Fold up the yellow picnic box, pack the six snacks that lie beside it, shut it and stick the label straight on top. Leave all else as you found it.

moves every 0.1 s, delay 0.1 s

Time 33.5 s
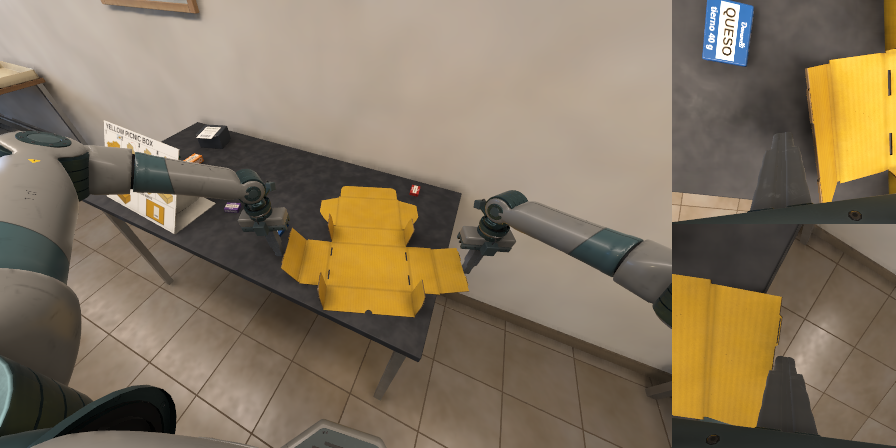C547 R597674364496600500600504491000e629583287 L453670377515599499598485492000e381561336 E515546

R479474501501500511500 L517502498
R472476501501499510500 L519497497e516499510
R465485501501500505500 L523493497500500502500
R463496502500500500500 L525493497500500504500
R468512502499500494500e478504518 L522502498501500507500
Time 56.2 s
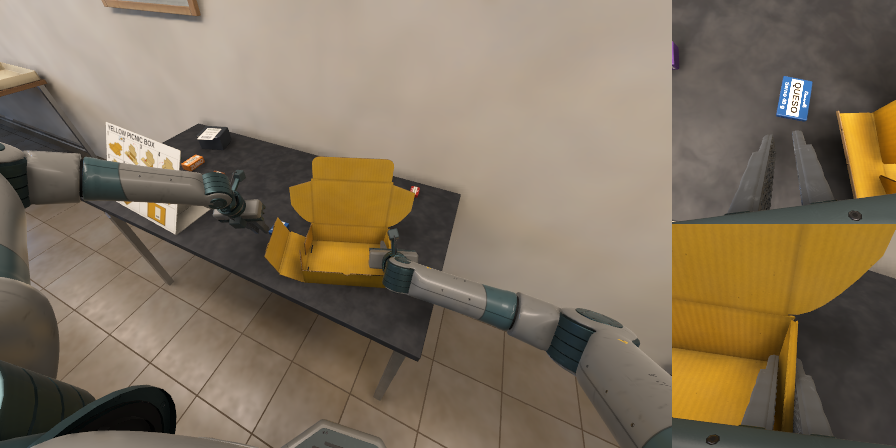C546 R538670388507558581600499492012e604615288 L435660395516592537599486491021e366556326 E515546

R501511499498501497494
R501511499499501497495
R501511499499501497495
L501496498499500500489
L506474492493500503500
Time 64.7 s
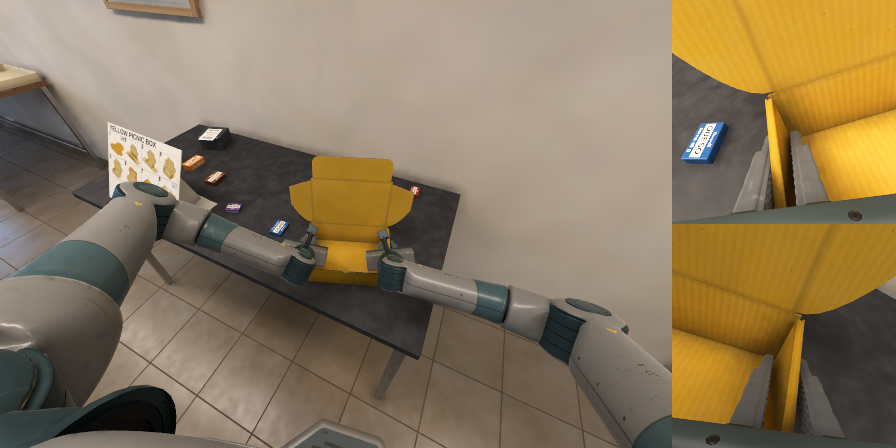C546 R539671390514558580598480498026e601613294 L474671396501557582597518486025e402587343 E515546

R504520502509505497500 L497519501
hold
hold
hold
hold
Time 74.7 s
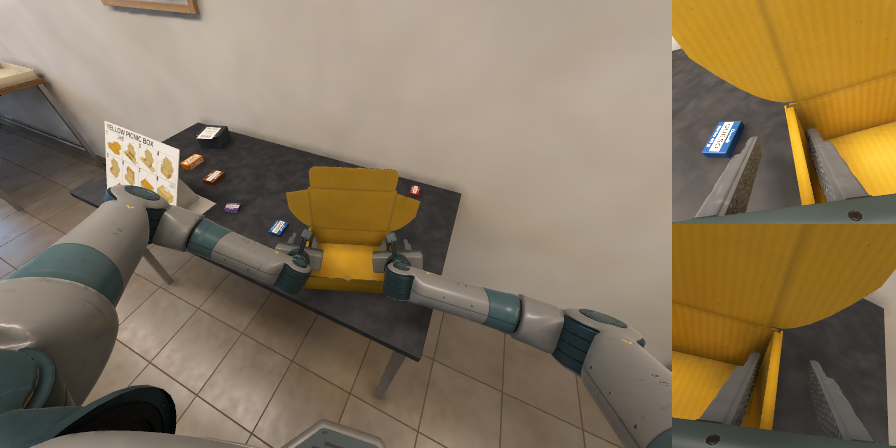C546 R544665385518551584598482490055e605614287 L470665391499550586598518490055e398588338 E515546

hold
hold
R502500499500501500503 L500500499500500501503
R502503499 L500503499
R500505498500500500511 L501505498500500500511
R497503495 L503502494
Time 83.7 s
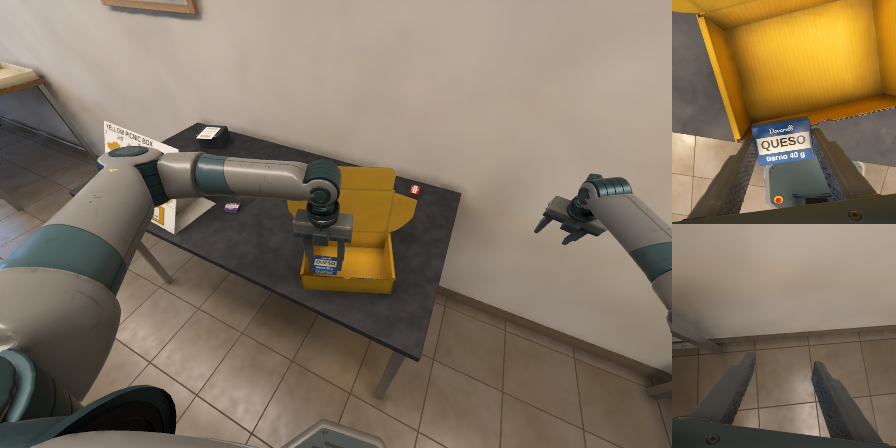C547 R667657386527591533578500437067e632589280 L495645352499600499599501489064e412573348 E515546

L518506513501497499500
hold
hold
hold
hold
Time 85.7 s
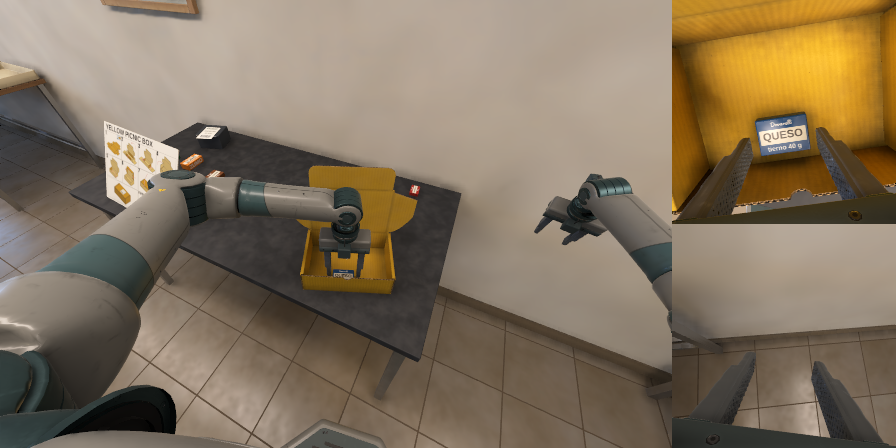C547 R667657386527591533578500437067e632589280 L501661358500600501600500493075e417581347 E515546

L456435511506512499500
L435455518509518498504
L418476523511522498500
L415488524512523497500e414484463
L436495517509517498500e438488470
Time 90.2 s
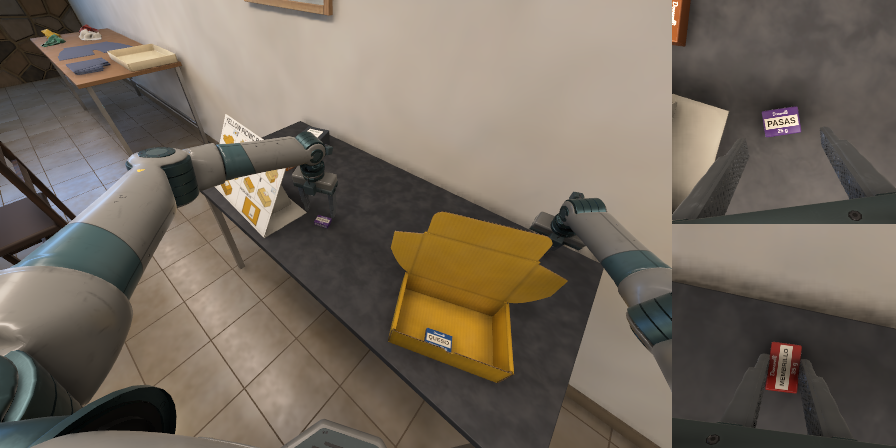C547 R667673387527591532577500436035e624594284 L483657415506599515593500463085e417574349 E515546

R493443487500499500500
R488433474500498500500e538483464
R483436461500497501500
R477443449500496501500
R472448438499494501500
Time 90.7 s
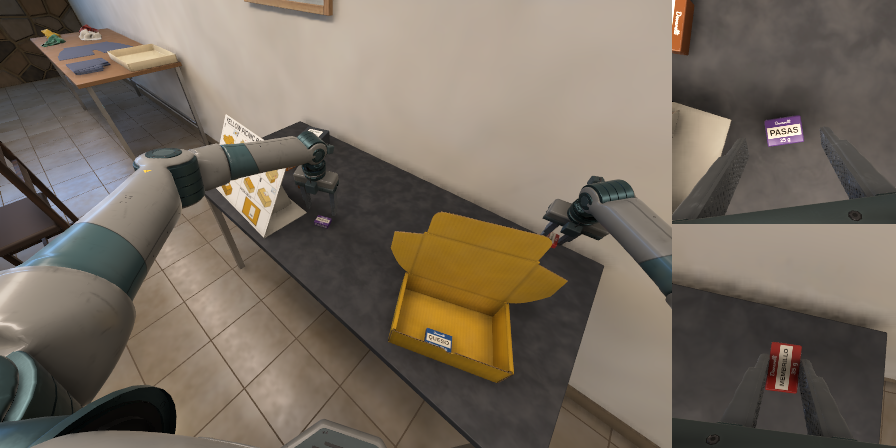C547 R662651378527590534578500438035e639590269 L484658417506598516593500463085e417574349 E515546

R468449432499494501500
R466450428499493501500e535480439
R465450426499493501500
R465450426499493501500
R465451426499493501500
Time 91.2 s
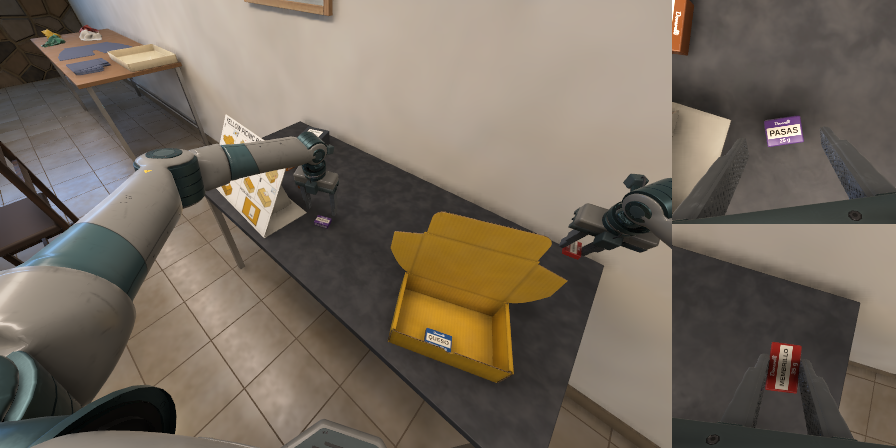C547 R650632351524590536583500445035e654582244 L484658417506598516593500463085e417574349 E515546

R465451426498493501500
R465451426499493501500
R465451426498493501500
R462454427499493500500
R455460430499493500500
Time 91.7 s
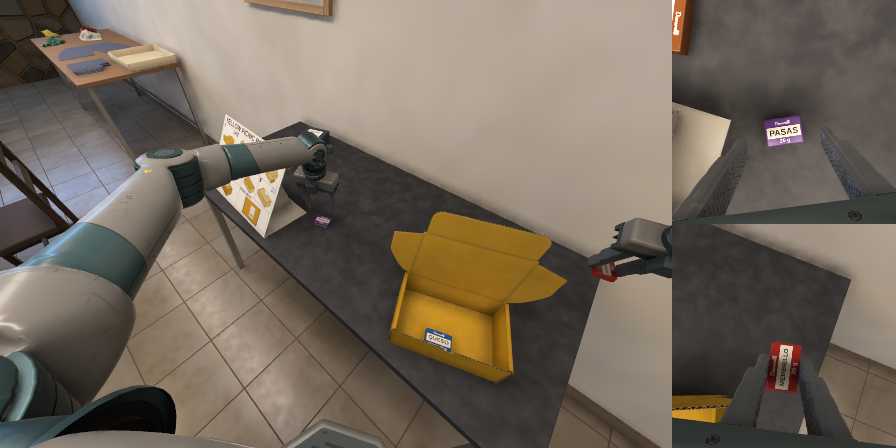C546 R636613323520590538588500453035e660570223 L484658417506598516593500463085e418574349 E515546

R447480443499493500500
R439508466499494501500e499506505
R434536489498495501500e494529534
R433553508499496501500
R434561517499496501500
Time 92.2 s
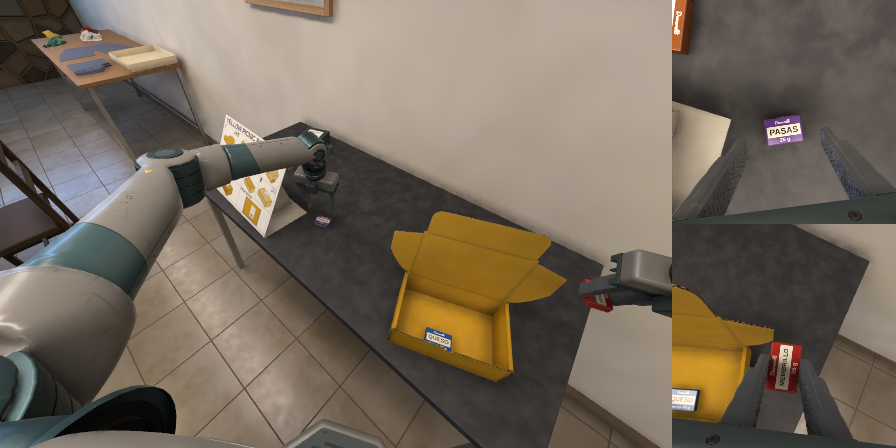C546 R614616311518591539591500460035e660572225 L484658417506598516593500463085e418574350 E515546

R435563520 L499499499
R437565519500497500500
R441567517501497500500
R453558514
R470538508
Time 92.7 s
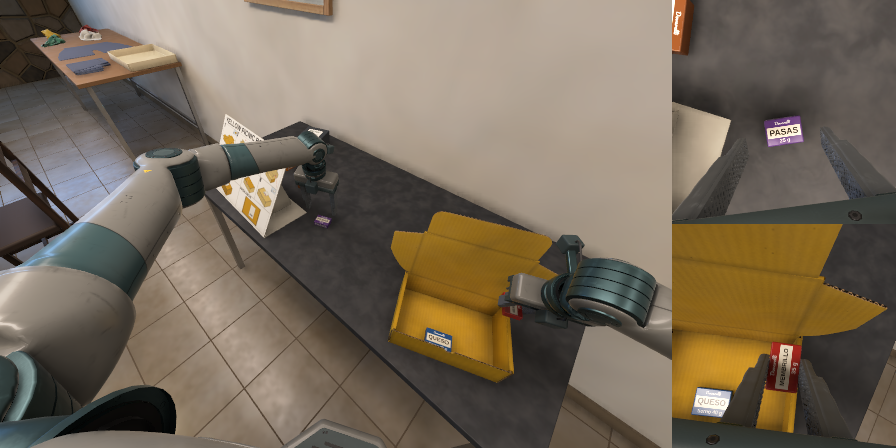C547 R591642318516591539593500463035e649596244 L484658417506598516593500463085e418574349 E515546

hold
hold
hold
hold
hold
hold
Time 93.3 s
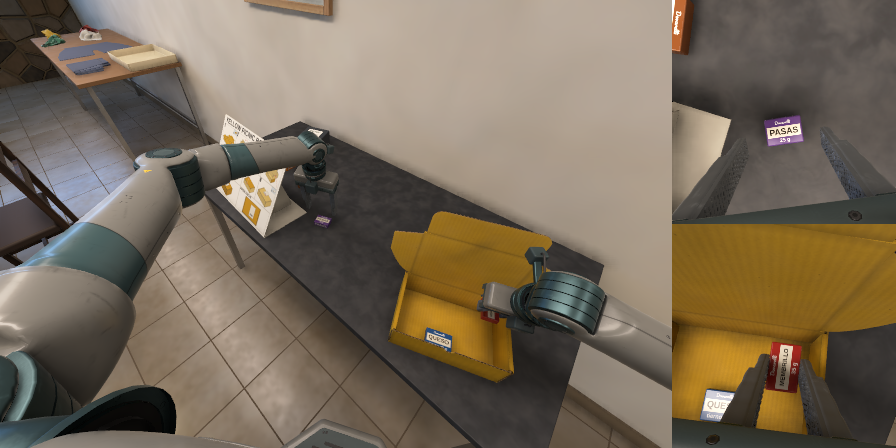C546 R587647319515591540593500464035e646600245 L484658417506598516593500463085e418574349 E515546

hold
R499499500
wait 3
R505526510 L500519501
R509552518e492515494 L501538503
R509569518e490521490 L501548503
R506566511 L501543503
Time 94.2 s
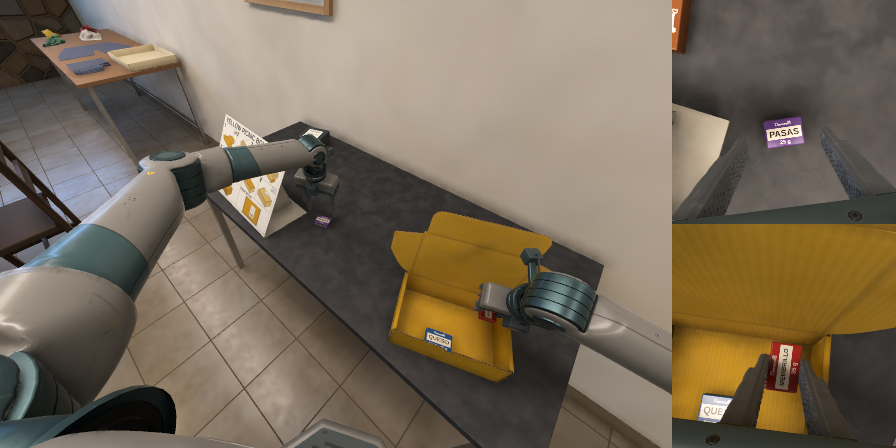C546 R589656323515591539593500463035e645604244 L484664418506599516593500463085e421579349 E515546

R503550503 L500529500
R501533499 L499515499501501500460
R500517499 L499505498500501500460
R499508499500500500511 L499500499500500500460
R499500500 L500496499500500500490
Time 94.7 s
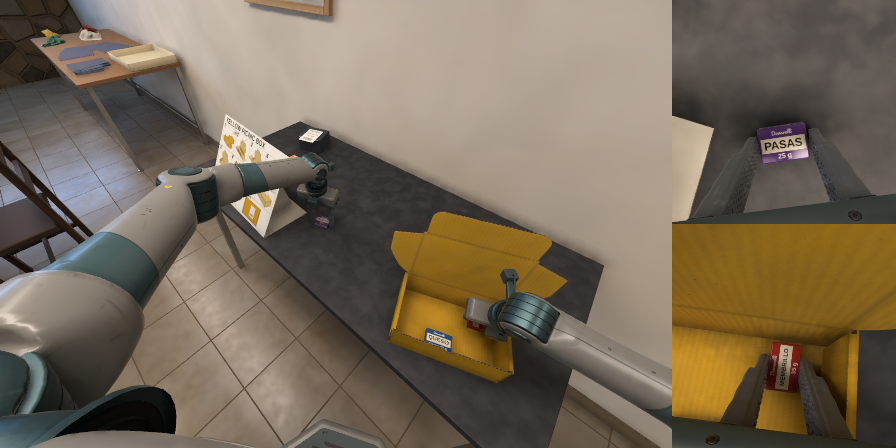C546 R590673325515591540593500464035e642609241 L484674418506599516592500462054e423583348 E515546

R499492500 L500490498500500500490
R499470500 L500468492500500499490e488483503
R500447499 L501447481e477471504
R505430498 L504443460
R513426494 L506453438
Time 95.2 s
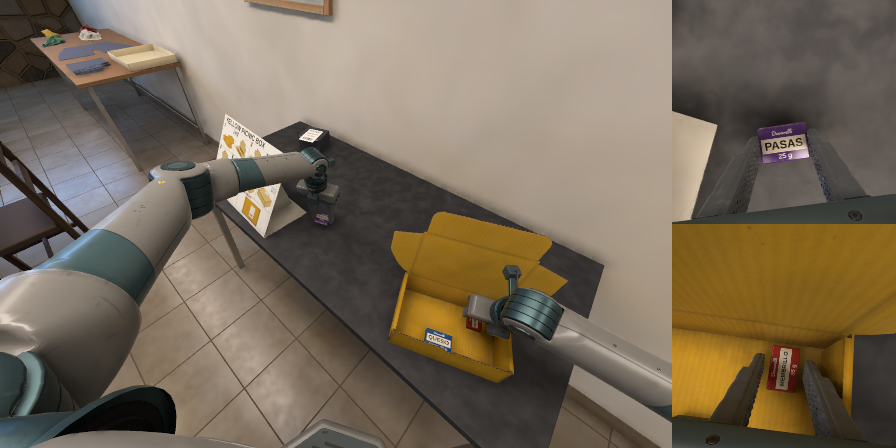C547 R590663325515591540593500464046e644604243 L485664415507598517593500462054e416576348 E515546

R532439490 L508470421
R547456486 L509481413
R543475487e523465470 L510487409e478497492
Re514478481 L510489408e485499494
L512490408e493501497
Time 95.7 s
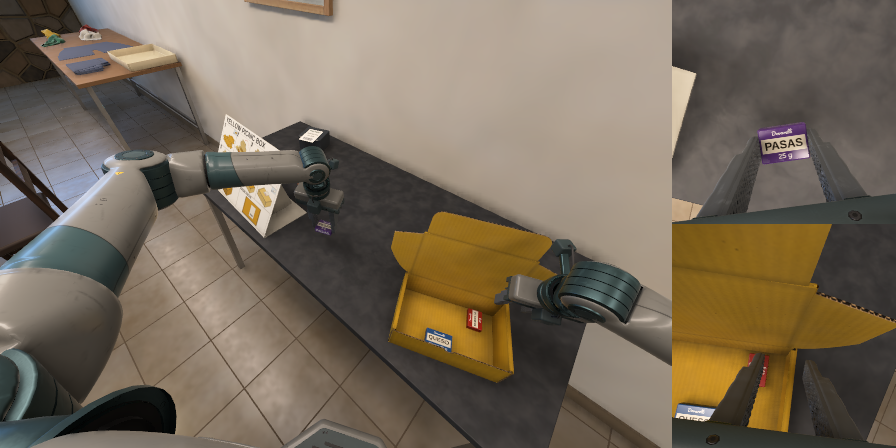C546 R603644321515591539593500464046e653590235 L488653385507598517593500462054e403573346 E515546

L516491411e504505500
R500499500 L530491419499499500500e526506507
L547490429
L565489444
L577489458
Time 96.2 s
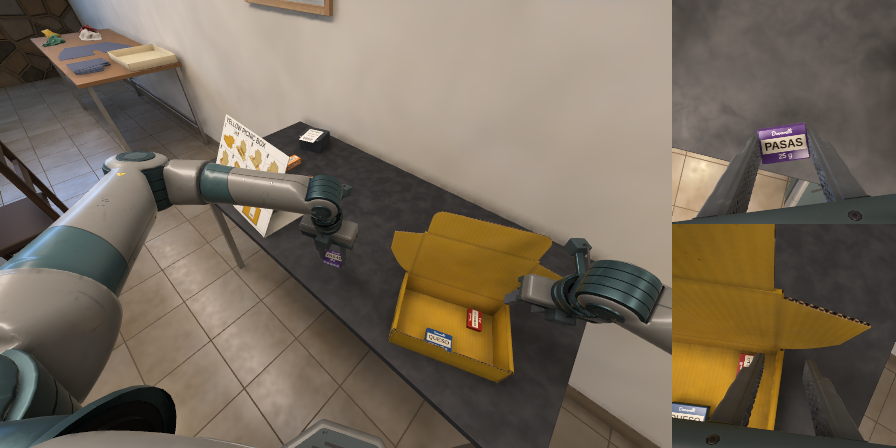C546 R605643321515591539593500464046e654589234 L500649354507598517593500463054e414575348 E515546

L583489469
L585490473e592502506
L585490475e592500500
L586491475e591499494
L583497476500500499500e586503488
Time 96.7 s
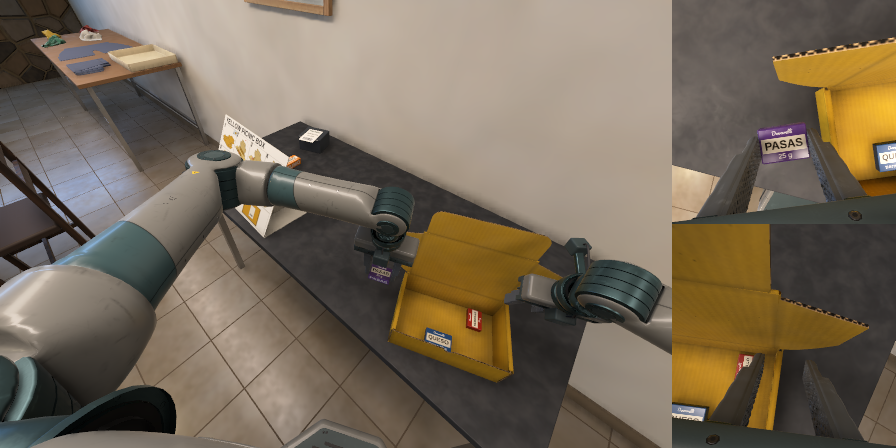C546 R604643321515591539593500464046e654589234 L532646342506599516593500463054e449576351 E515546

L576504478e577505484
L554507484
hold
hold
hold
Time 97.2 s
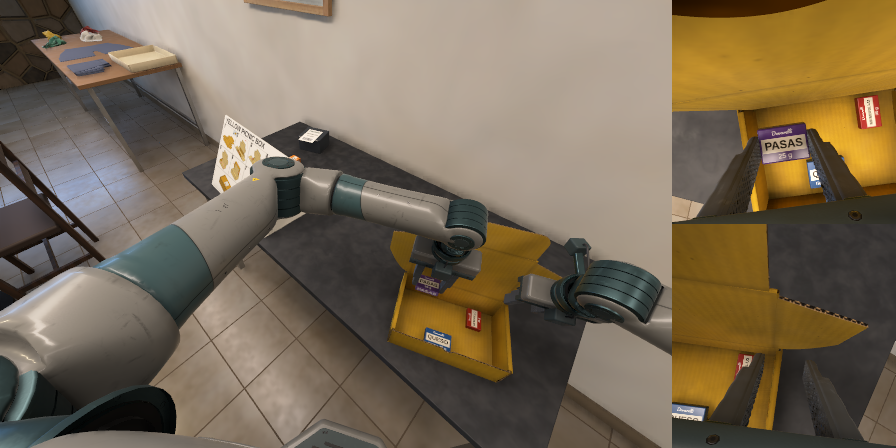C546 R604643321515591539593500464046e653589235 L555647335506599516593500463054e469578347 E515546

hold
hold
R490478488496502501508 L502526505500499501500
R479456478491503503516 L503552510
R469436469488504505500 L502569510
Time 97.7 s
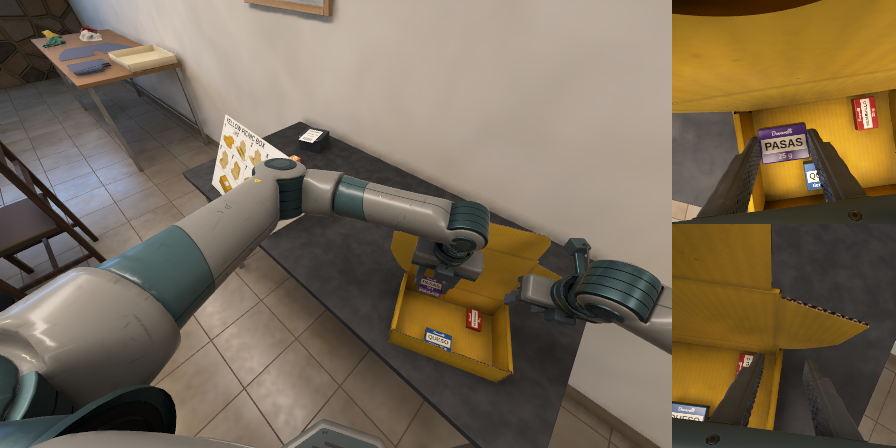C546 R603641320515591538593500463062e653588237 L556651336506599516593500464054e470581345 E515546

R465430466486504506508 L501565507
R464428464486504506500 L500549502e502525490
R465427463485504506508 L499532500e502516493
R465427462485504506500e491459551 L499517499501500499500
R467430464486504505500e491448547 L499508499501500499511
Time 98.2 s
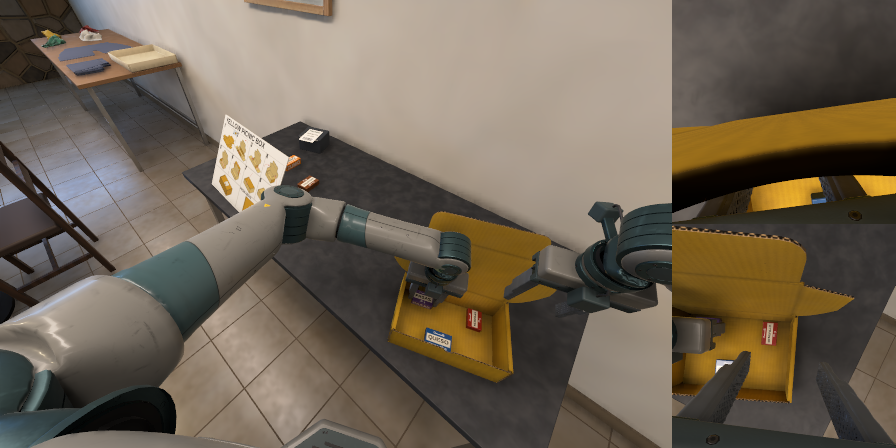C546 R590614307509597521590501457078e651578255 L557672338506599516593500464054e470591341 E515546

R475448473489503503500e495457533 L499501499
R485469483493502502500 L499492499500500500500
L499470499
L499447500
L495426500500501500500e495460516
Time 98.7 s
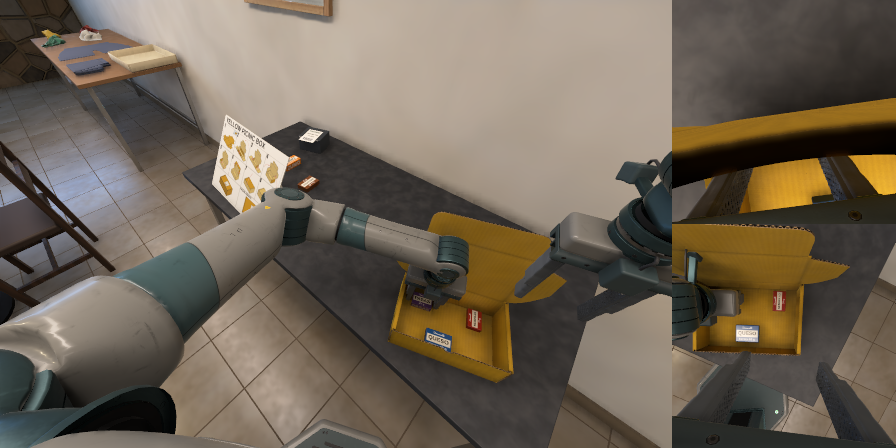C546 R583599299505599510589500454078e650567263 L557669338506599516593500464065e470589342 E515546

L488416500500503500500e491453518
L475415501499508501500e479449520
L461419503499512502500e466450520
L449425507498517503500
L441431513498521503500
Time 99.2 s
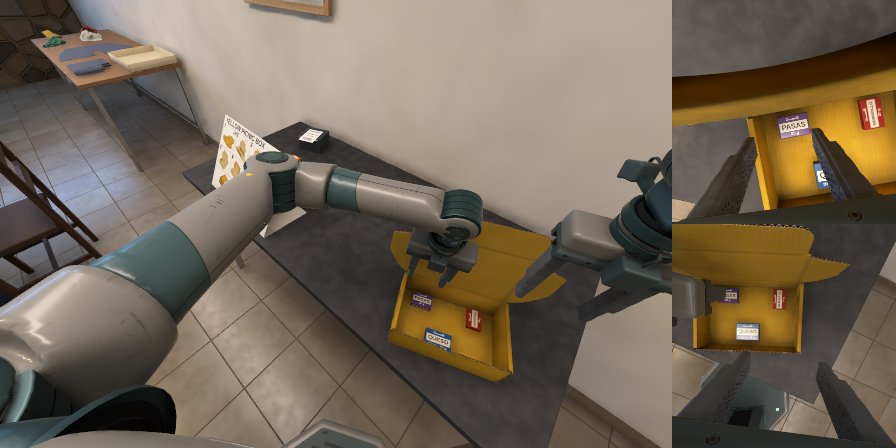C546 R583598299505599509589500454078e650567263 L550638339507599515590501456065e460570350 E515546

L441439527498527504500
L444447542497531504500
L451456558497535505500
L457463569497537505500
L461467575497538505500
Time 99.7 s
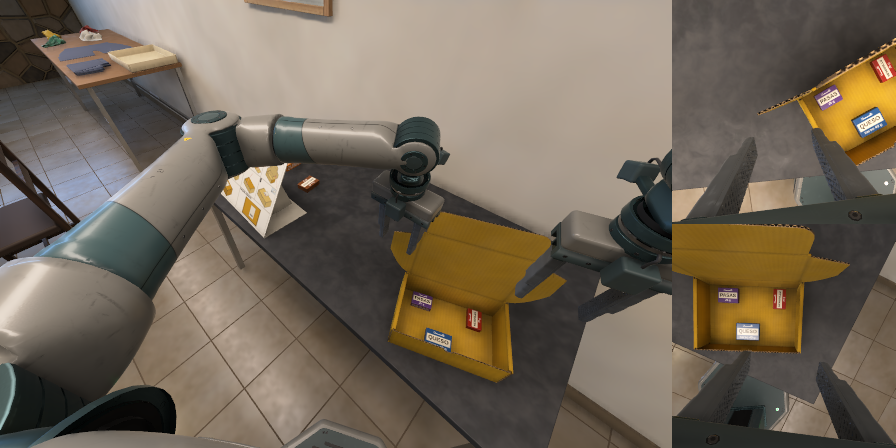C546 R583598299505599509589500454078e650567263 L529616353507599510566503425065e438556354 E515546

L463469578497539505497
L463470579497539505500
R499499499 L464470579498539505500
L463470579499539505500
L465471575499537504500e518477500
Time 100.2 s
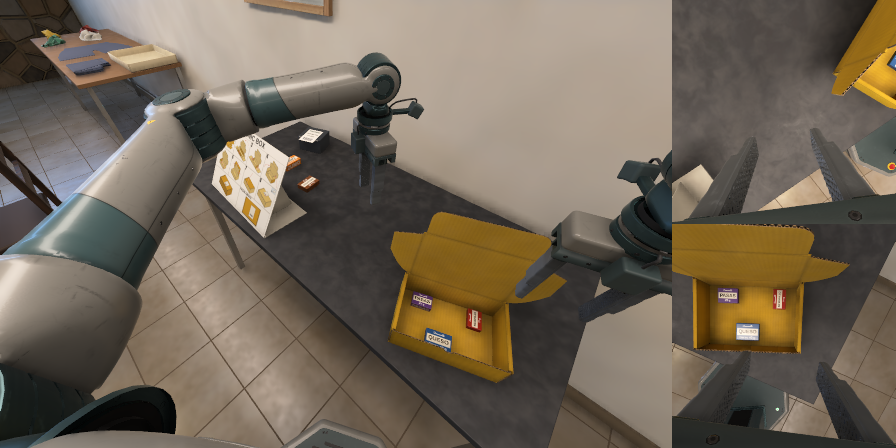C546 R583598298505599509589500454078e650567263 L515604384503600501520501402062e434548354 E515546

L474479554500527503500
L485488530500516502500
hold
hold
hold
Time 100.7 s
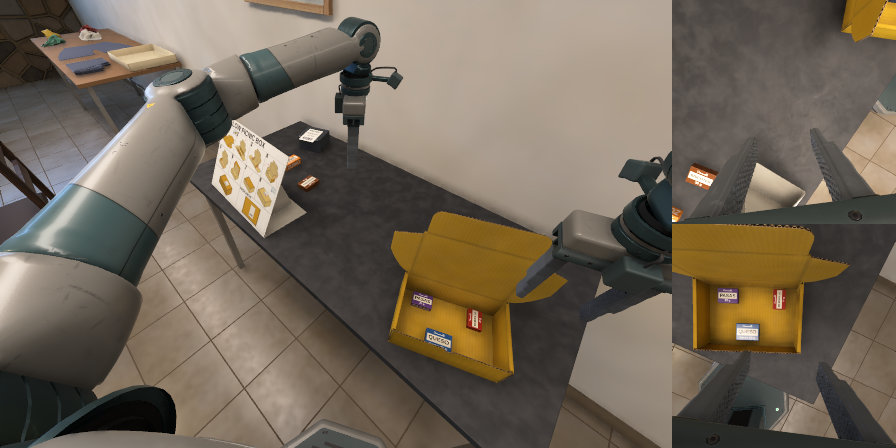C547 R583598298505599509589500454078e650566262 L507598401500600499490499400062e437543353 E515546

hold
hold
L499499499
R498499499
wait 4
B501503499
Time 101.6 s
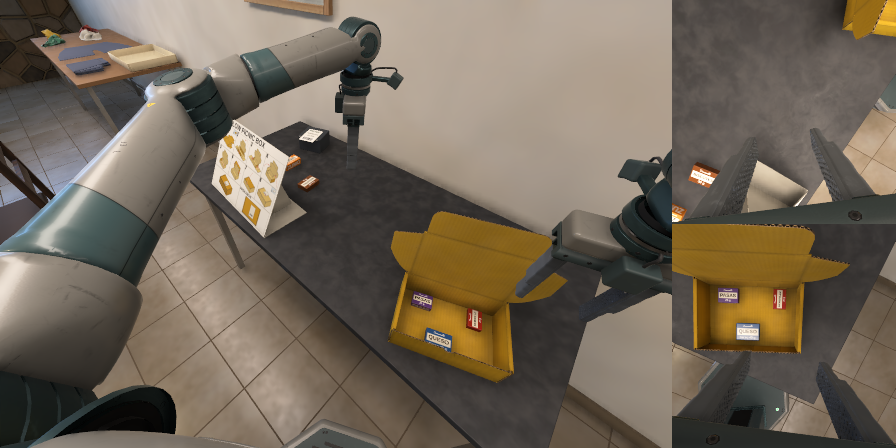C547 R583598298505599509589500454078e650566263 L507598401500600500490500401062e438543353 E515546

B503507499
B506513497
B508519496
B511525495
R497499500 B513530495
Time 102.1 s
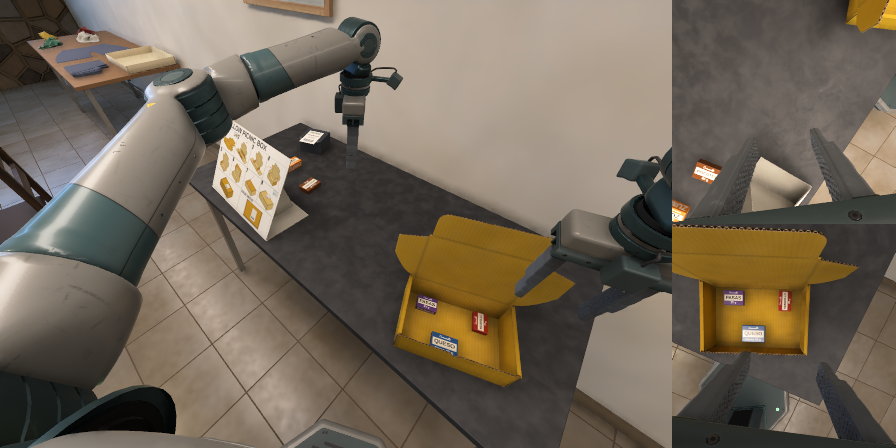C546 R582598299505599509589500454078e649566264 L507598402500600500490500401062e437543354 E515546

B515535494
B517539492
B519544491
B521548491
B523552490
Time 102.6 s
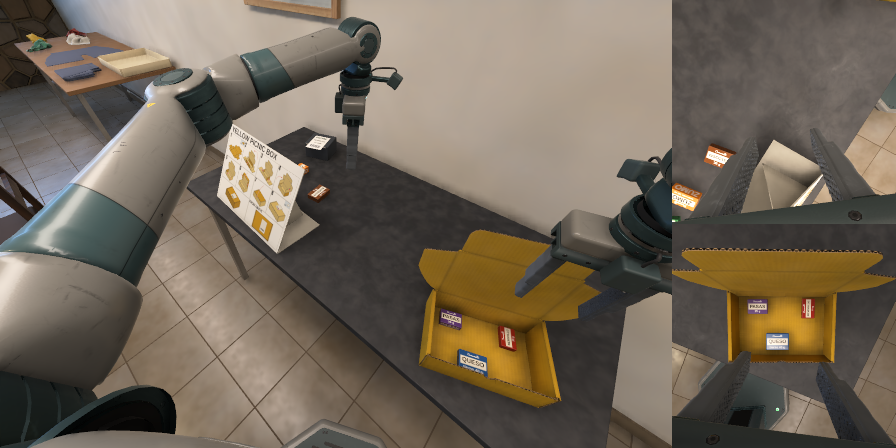C546 R582598299505599509589500454078e649566263 L507598402500600500490500401062e437543354 E515546

B524556489
B526560488
B527562488
B528564488
B529566487
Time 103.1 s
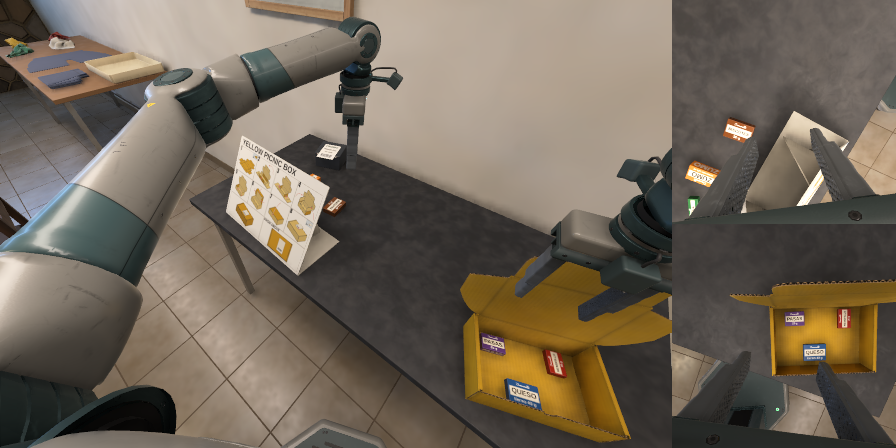C546 R583598299505599509589500454078e650566263 L507598401500600500490500401062e437543354 E515546

B530568486
B531570486
B531571487
B531571487
B531570487
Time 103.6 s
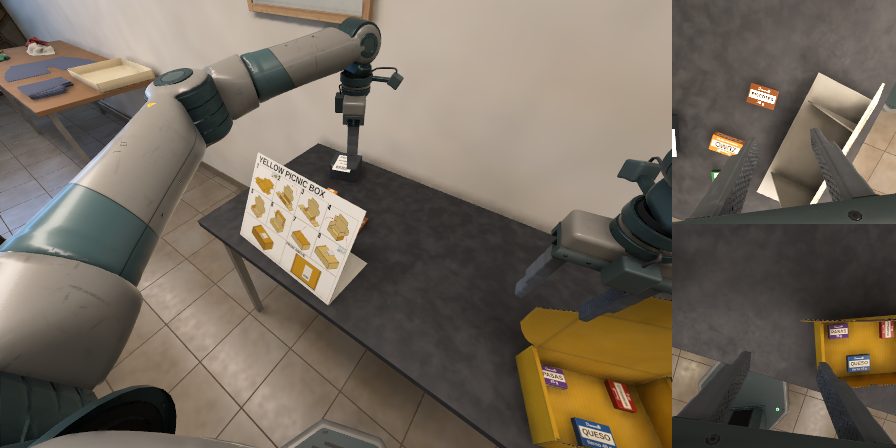C547 R583598298505599509589500454078e650566263 L507598401500600500490500401062e438543353 E515546

B531569486
B530568486
B529567487
B529566487
B528563488
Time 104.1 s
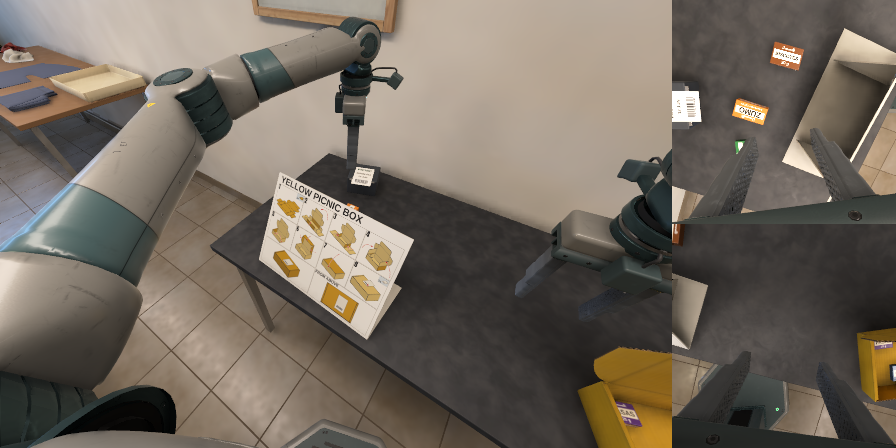C546 R583598298505599509589500454078e650566263 L507598401500600500490500401062e438543353 E515546

B526560488
B525557489
B523553490
B521549491
B520545491
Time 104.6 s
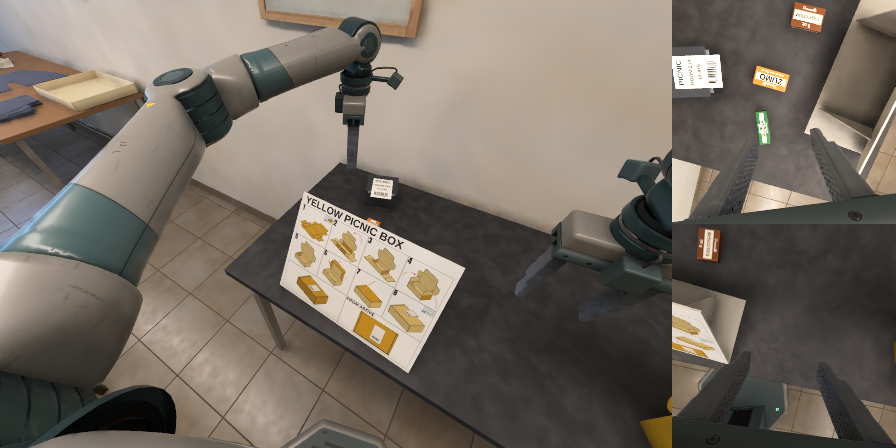C547 R583598298505599509589500454078e650566262 L507598401500600499490499401062e438543353 E515546

B518541492
B516536493
B513531494
B511526495
B509521496
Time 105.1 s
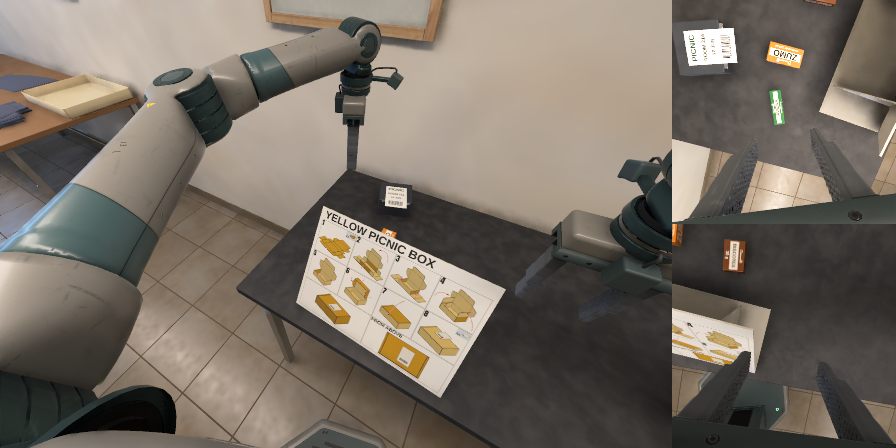C547 R583598298505599509589499454078e650566262 L507598401500600499490499401062e438543353 E515546

B507515497
B504509498
hold
hold
hold
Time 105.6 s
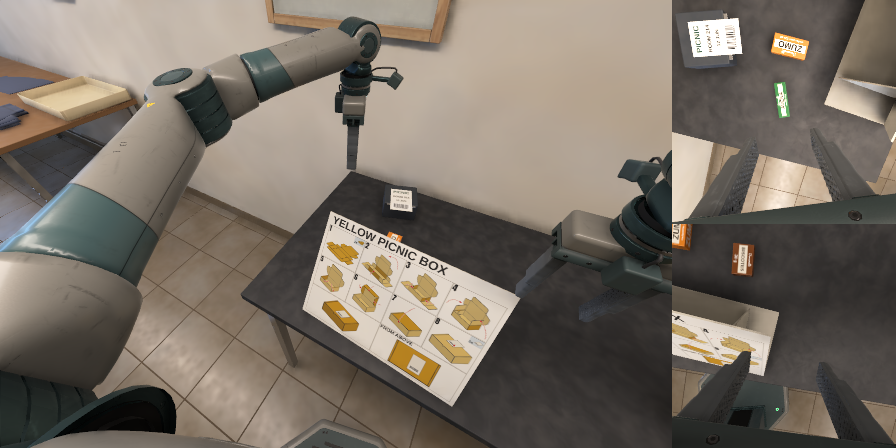C547 R583598298505599509589500454078e650566263 L507598401500600500490500401062e438543353 E515546

hold
hold
hold
R504503519500486500500e502494496 L477499505
R510508539500471500500e505487493 L456499510
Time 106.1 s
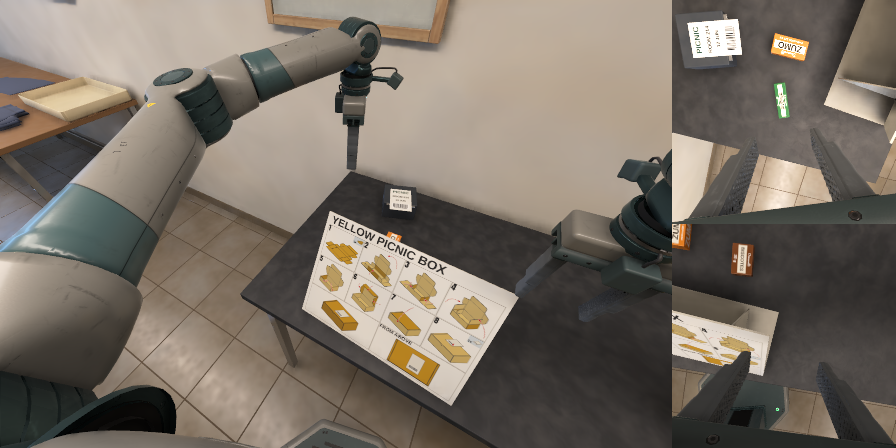C547 R583598299505599509590500456078e650566263 L506598401500600500490500401062e437543353 E515546

R513513557500458500500e506481494 L446499513
R510518566501450500500e501480502 L460500509
R503523569501445500500e494489515 L478499504
R493530568502441500500
R481537565502438500500 L498499499
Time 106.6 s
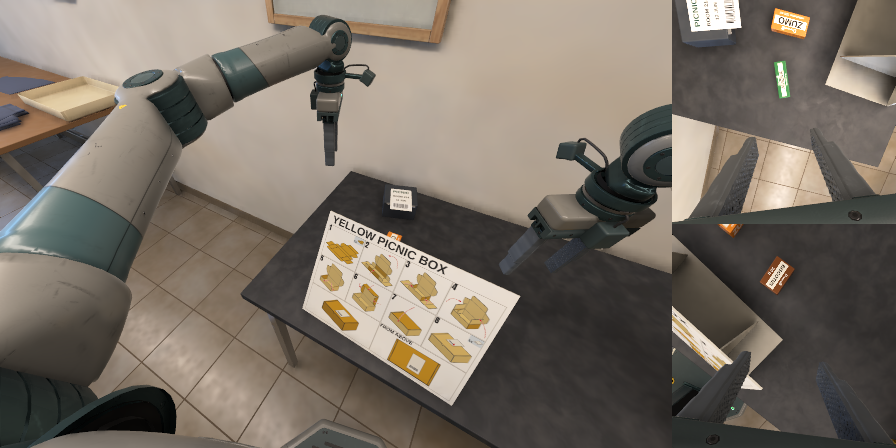C546 R586605324498600508598500520078e650560265 L493597405500600500490500401062e427543353 E515546

R469542562502437500500
R460545560502436500500
R456546558502436500500
R454547557502436500500
R455547556501436500500
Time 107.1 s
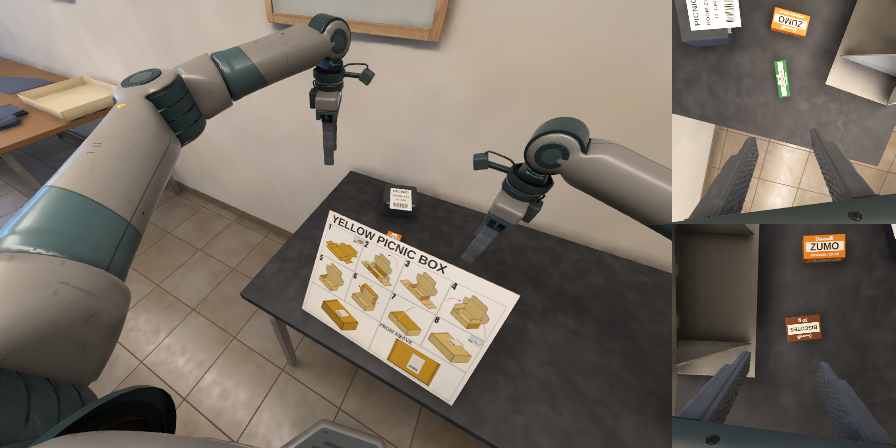C547 R572623347491600504548501588078e636569284 L493597405500600500490500401062e426543352 E515546

R455548556501436500500
R456547555502436500500
R456547555502436500500
R457546553502438500500
R459544552502440500500
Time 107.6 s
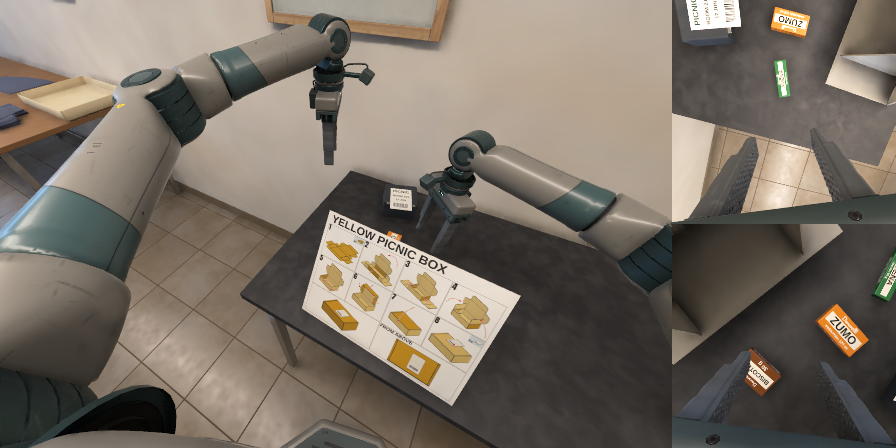C547 R556641370491599495464501593078e611576303 L493597405500600500490500401062e426543352 E515546

R462540548502445500500
R466537544502449500500
R471531538502456500500
R480521525501470500500
hold
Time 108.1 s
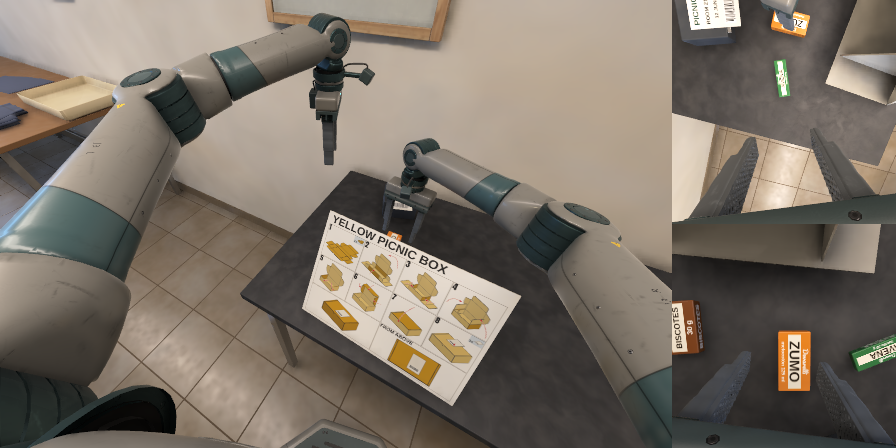C547 R543656386495599490414501552078e582578315 L493597405500600500490500401062e427543352 E515546

hold
hold
hold
R500499498501500500500
hold
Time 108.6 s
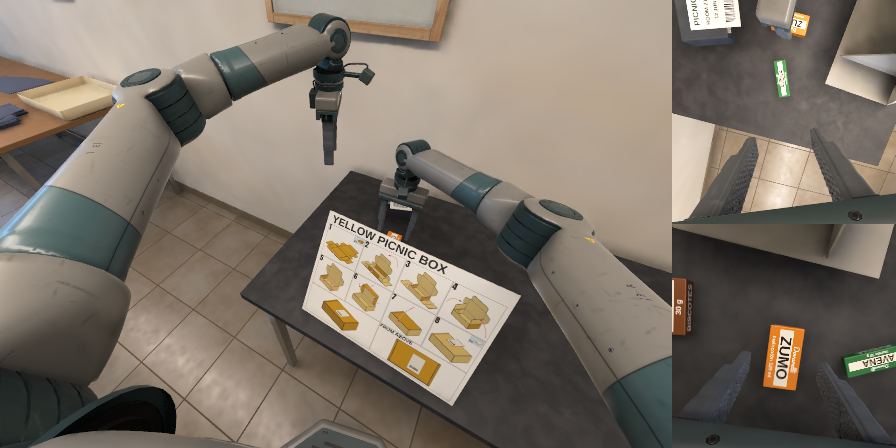C547 R542657388495599490412500547078e579578316 L493597405500600500490500401062e427543352 E515546

R500499498
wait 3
R502499498 L501499498
R503498497 L502499498
hold
hold
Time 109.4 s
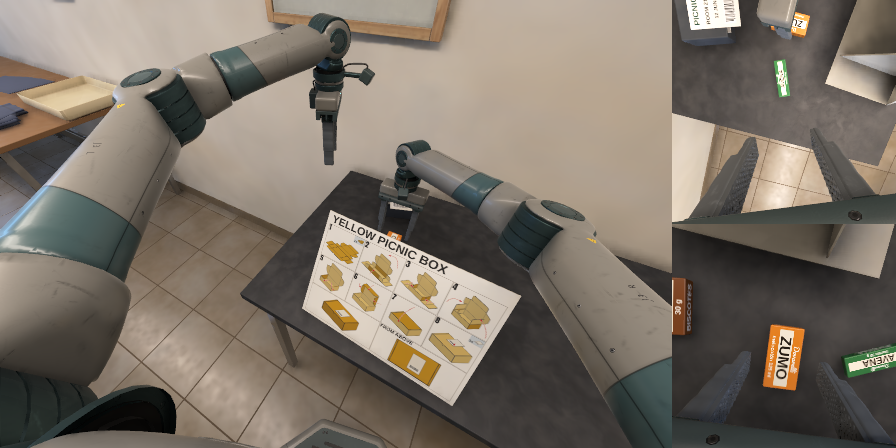C547 R543657388495599491412500547078e580578316 L493597405500600500490500401062e427543352 E515546

L501498498
R500499498
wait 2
R500519500
R501538501
R501548501e468520499
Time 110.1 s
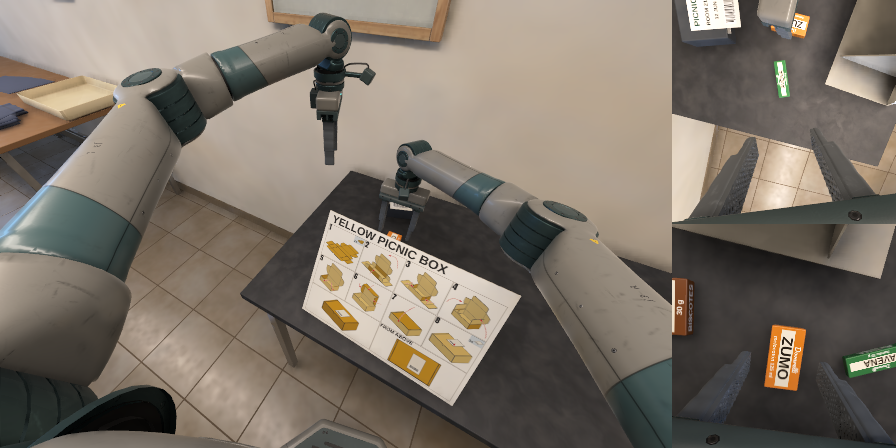C547 R543659388495599491412500547078e578581316 L493597405500600500490500401062e427543352 E515546

R501543500
R501528499
R501516498501499500460
R501506498501500500460
R501500498501500500460 L502503498
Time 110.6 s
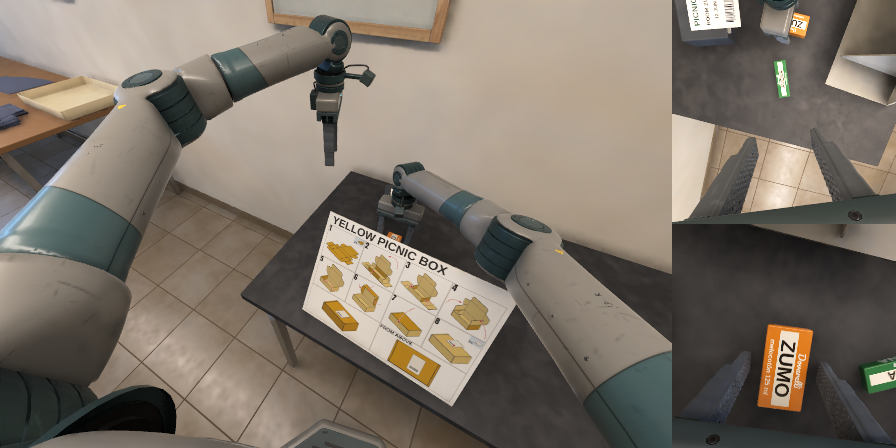C547 R543674388495599490412500547050e572586315 L493598405500600500490500401062e427543352 E515546

R501497498500500500490 L507522497
R501490498500500500490 L513545497
R504469496500502500490 L518564496
R510445493500506500500 L520572496500501500500
R524432485500515500500e558473493 L521574495e520540499
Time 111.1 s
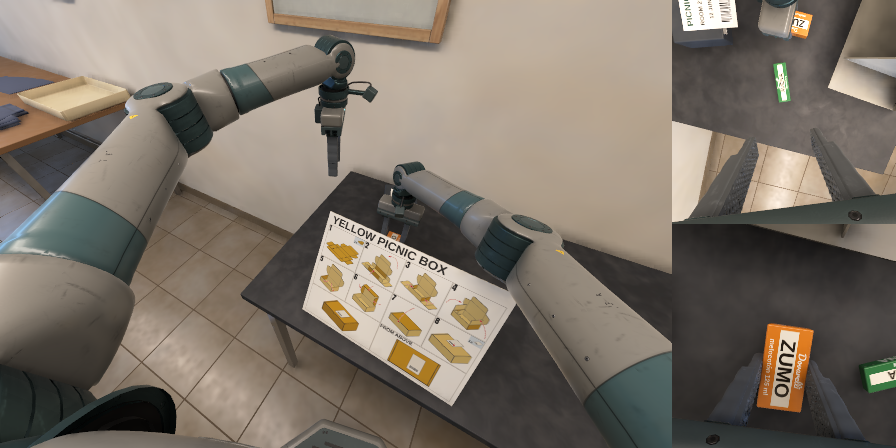C547 R543670388496599491412501548047e577584315 L497612404500600499490499401062e430553353 E515546

R537431476500524501500e570473486 L522574494e519539500
R550439469500532501500e577479478 L521574495
R558447464499537501500e577483470 L521574495501501500500
R562452462499540501500e574485465 L521575496
R564455461499541501500e570485461 L519571496
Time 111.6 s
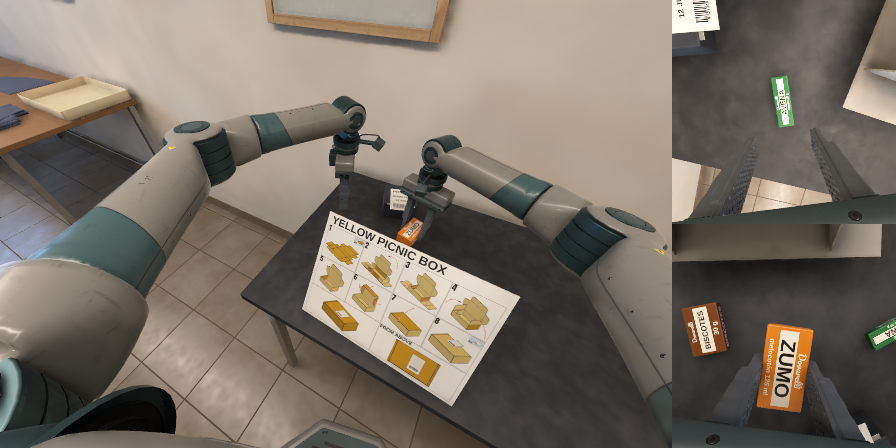C547 R559646379492600494435499576047e607575306 L505641403500600499489499401062e438568352 E515546

R564455461499542501500 L514552496
R564455461499542500500
R564455462499542500500
R564455462499542500500 L499501499501500499500
R564455462499542501500 L499499499
